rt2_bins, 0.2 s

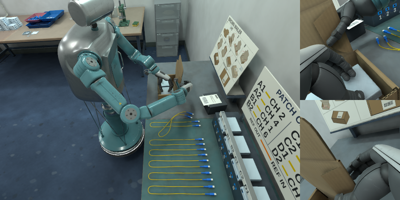R 555 -60 919, -30 88 -37, 95 26 -17, 42, tips 15 19 125, 21 75 125, 4 76 125. L 452 -63 861, 4 -39 -92, -99 9 -8, 31, tips 16 -24 124, 21 -69 125, 4 -72 125. Base. Camera 416 -858 1621, -7 68 -73, 100 2 -7

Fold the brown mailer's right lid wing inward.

0 121 124 128 128 128 128 147 128 127 127 128 128 128 128 128 128 128 128 128 128 128 128 176 128 128 128 128 128 128 128 130 128 128 128 128
